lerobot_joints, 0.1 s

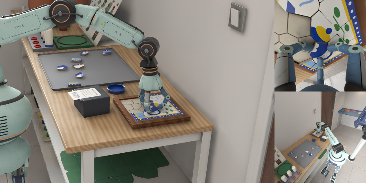R joints 120 66 53 6 60 36, -401 -604 27, -13 -6 -99, -92 -36 14, 41, tips 0 -29 133, 25 15 133, -24 15 133. Torso joints 144. Base. Camera -1803 6 813, 85 -33 -42, -34 -94 4
{"j1.pos": 119.6, "j2.pos": 66.3, "j3.pos": 53.3, "j4.pos": 6.1, "j5.pos": 59.7, "j6.pos": 36.3, "grip.pos": 29, "thumb_x.pos": 0.0, "thumb_y.pos": -28.5, "thumb_z.pos": 133.3, "index_x.pos": 24.5, "index_y.pos": 15.2, "index_z.pos": 132.8, "middle_x.pos": -24.5, "middle_y.pos": 14.9, "middle_z.pos": 132.7, "t1.pos": 144.1, "forward.pos": 0.0, "left.pos": 0.0, "turn_left.pos": 0.0}

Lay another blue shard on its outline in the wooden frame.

{"j1.pos": 119.6, "j2.pos": 65.9, "j3.pos": 53.1, "j4.pos": 6.1, "j5.pos": 60.2, "j6.pos": 36.3, "grip.pos": 38, "thumb_x.pos": 0.0, "thumb_y.pos": -34.7, "thumb_z.pos": 135.8, "index_x.pos": 30.6, "index_y.pos": 17.8, "index_z.pos": 136.4, "middle_x.pos": -30.6, "middle_y.pos": 18.0, "middle_z.pos": 136.2, "t1.pos": 144.1, "forward.pos": -0.2, "left.pos": 0.0, "turn_left.pos": 0.0}
